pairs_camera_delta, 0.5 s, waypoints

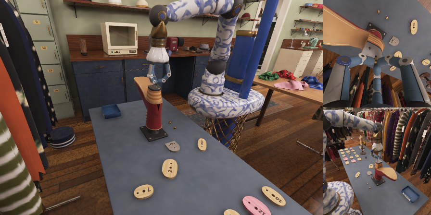R -21 -109 682, -5 89 45, 47 42 -78, 7, tips 0 -15 133, 7 4 133, -9 5 133. Base. Camera 1257, 4 -89 -46

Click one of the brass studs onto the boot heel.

position x=-1 y=+12 z=+7 rotation rx=-0.1 ry=-0.1 rz=+0.2 grip=-7 thumb thumb_x=+0 thumb_y=+8 thumb_z=-5 index index_x=-11 index_y=-5 index_z=-8 middle middle_x=+12 middle_y=-6 middle_z=-9 | base forward=+0 left=+0 turn_left=+0.0
